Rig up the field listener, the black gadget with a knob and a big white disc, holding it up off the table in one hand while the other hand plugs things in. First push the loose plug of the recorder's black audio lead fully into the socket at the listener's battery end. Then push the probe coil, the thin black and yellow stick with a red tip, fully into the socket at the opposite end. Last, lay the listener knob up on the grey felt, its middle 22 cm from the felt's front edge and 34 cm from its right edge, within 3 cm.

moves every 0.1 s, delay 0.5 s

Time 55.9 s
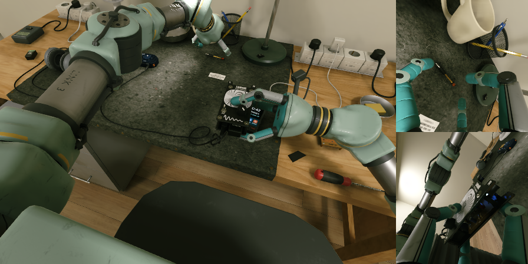C552 R520585335404500528501600500057t500491645i541533646m465532646e610609262 L517607442532572561534431564089t500516633i561464642m439464641e459556346

Li504497499m496497499
Li504497499m496497499
Li504498499m496497499
Lt500498501i500500502m500500502
Lt500490507i485508511m513508510
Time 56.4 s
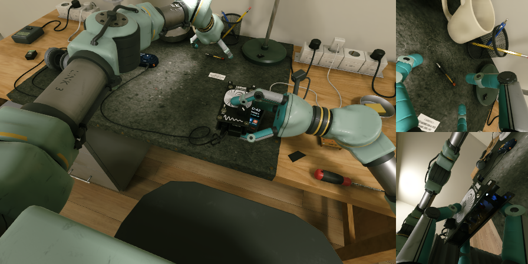C552 R520585335404500528501600500057t500491645i541533646m465532646e610609262 L516607441532572561534431564108t500516632i574457639m426458639e458555346

Lt500474508i460520518m539523518
Lt500460499i443529515m555533515
Lt500462491i446527507m550530508
Lt500476490i467517501m531518501
Lm511507500
Lt500495496m505503500
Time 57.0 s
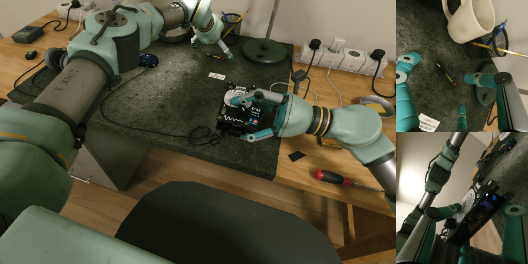C552 R520585335404500528501600500057t500491645i541533646m465532646e610609262 L517607441532572561534431564073t500500641i557465651m443467651e458555346

Lt500497498i497502500m504503500
L500502499i498501500
L502508501m503502499
L504515503500499499500m501500500
L504520505
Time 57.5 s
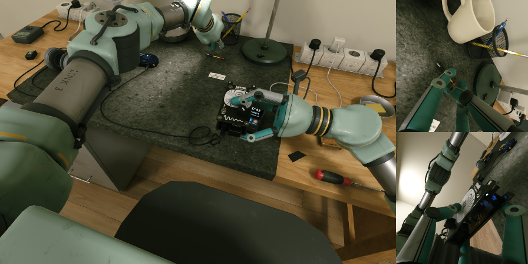C552 R520585335404500528501600500057t500491645i541533646m465532646e610609262 L517607441532572561534431564033t500468631i515487655m480490656e458555346

L503522504
L502519502m499500500
L499514497m498499500
L497508493
L493503489499500501500m498499500
